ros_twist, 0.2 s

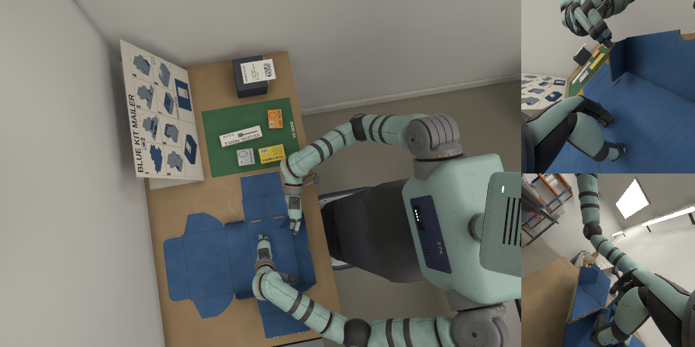R 389 -76 80, 13 57 -81, 19 79 59, 25, tips 13 13 90, 13 66 91, 5 36 63. L 493 -20 13, 0 0 -100, 2 100 0, 36, tips 13 -13 104, 17 -60 105, 4 -63 105. Base. Camera 516 -93 1209, -5 -15 -99, -98 18 2

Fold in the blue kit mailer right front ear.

right_twist: {linear: {x: -0.013, y: -0.091, z: 0.037}, angular: {x: -0.21, y: 0.05, z: -0.42}}
right_gripper: {position: 0.025}
right_thumb: {thumb_x: 0.000, thumb_y: 0.000, thumb_z: 0.000}
right_index: {index_x: 0.000, index_y: 0.000, index_z: 0.000}
right_middle: {middle_x: 0.000, middle_y: 0.000, middle_z: 0.000}
left_twist: {linear: {x: 0.000, y: 0.000, z: 0.000}, angular: {x: 0.00, y: 0.00, z: 0.00}}
left_gripper: {position: 0.038}
left_thumb: {thumb_x: 0.000, thumb_y: 0.000, thumb_z: 0.000}
left_index: {index_x: 0.000, index_y: 0.000, index_z: 0.000}
left_middle: {middle_x: 0.000, middle_y: 0.000, middle_z: 0.000}
cmd_vel: {linear: {x: 0.000, y: 0.000}, angular: {z: 0.00}}
